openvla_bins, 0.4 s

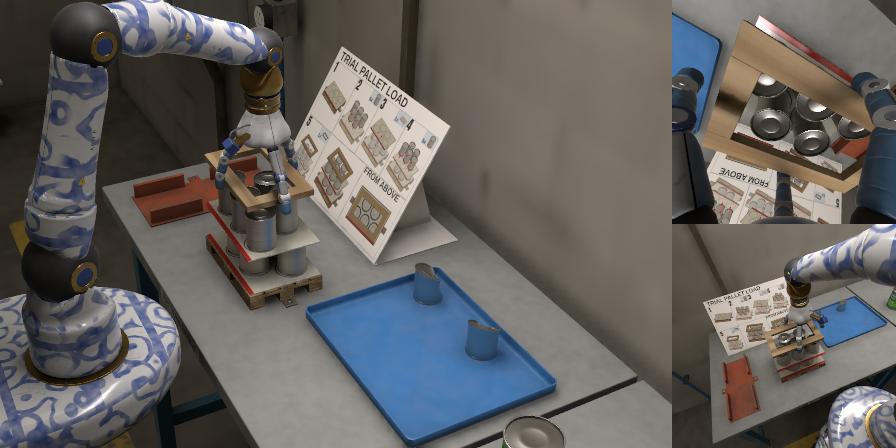R -125 -70 1654, -1 84 55, -45 -49 74, 142, tips 0 -88 144, 68 39 146, -73 41 145. Base. Camera 1048, 1 -84 -55

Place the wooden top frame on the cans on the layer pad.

129 133 127 128 128 128 255 128 128 128 128 128 128 128 128 128 128 128 128
